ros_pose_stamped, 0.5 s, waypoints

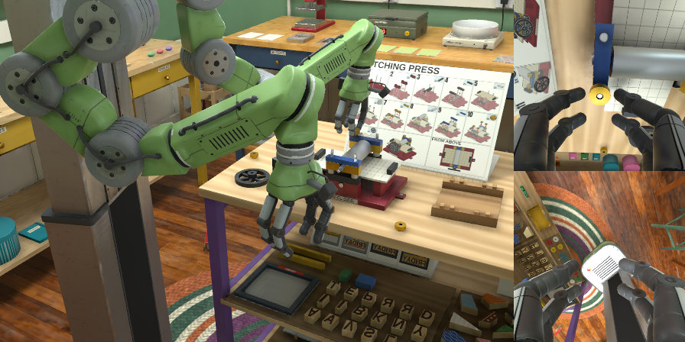R 342 -192 196, 0 0 -100, -65 -76 0, 48, tips 18 -32 146, 18 32 147, -18 32 146, -18 -32 147. L 379 480 139, -12 3 -99, -29 -96 0, 34, tips 18 25 146, 18 -25 146, -18 -25 147, -18 25 146. Base. Camera 479 -991 715, -22 87 -43, 97 22 -4
right_pose: {position: {x: 0.3421, y: -0.1923, z: 0.1962}, orientation: {x: 0.938, y: -0.348, z: 0.001, w: 0.001}}
right_gripper: {position: 0.0476}
right_thumb: {thumb_x: 0.0183, thumb_y: -0.0317, thumb_z: 0.1464}
right_index: {index_x: 0.0184, index_y: 0.0319, index_z: 0.1466}
right_middle: {middle_x: -0.0184, middle_y: 0.0319, middle_z: 0.1465}
right_ring: {ring_x: -0.0184, ring_y: -0.0320, ring_z: 0.1467}
left_pose: {position: {x: 0.3788, y: 0.4795, z: 0.1387}, orientation: {x: -0.988, y: 0.144, z: 0.063, w: 0.008}}
left_gripper: {position: 0.0345}
left_thumb: {thumb_x: 0.0180, thumb_y: 0.0251, thumb_z: 0.1464}
left_index: {index_x: 0.0184, index_y: -0.0253, index_z: 0.1463}
left_middle: {middle_x: -0.0184, middle_y: -0.0248, middle_z: 0.1465}
left_ring: {ring_x: -0.0184, ring_y: 0.0246, ring_z: 0.1461}
base: {forward: 0.0000, left: 0.0000, turn_left: 0.000}

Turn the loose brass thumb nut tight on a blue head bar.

right_pose: {position: {x: 0.3420, y: -0.1922, z: 0.1962}, orientation: {x: 0.938, y: -0.348, z: 0.001, w: 0.001}}
right_gripper: {position: 0.0481}
right_thumb: {thumb_x: 0.0183, thumb_y: -0.0322, thumb_z: 0.1463}
right_index: {index_x: 0.0184, index_y: 0.0320, index_z: 0.1465}
right_middle: {middle_x: -0.0184, middle_y: 0.0319, middle_z: 0.1464}
right_ring: {ring_x: -0.0184, ring_y: -0.0319, ring_z: 0.1466}
left_pose: {position: {x: 0.3816, y: 0.4856, z: 0.1377}, orientation: {x: -0.946, y: 0.319, z: 0.059, w: 0.020}}
left_gripper: {position: 0.0053}
left_thumb: {thumb_x: 0.0180, thumb_y: 0.0087, thumb_z: 0.1424}
left_index: {index_x: 0.0184, index_y: -0.0046, index_z: 0.1411}
left_middle: {middle_x: -0.0184, middle_y: -0.0039, middle_z: 0.1407}
left_ring: {ring_x: -0.0184, ring_y: 0.0046, ring_z: 0.1413}
base: {forward: -0.0002, left: 0.0000, turn_left: 0.000}
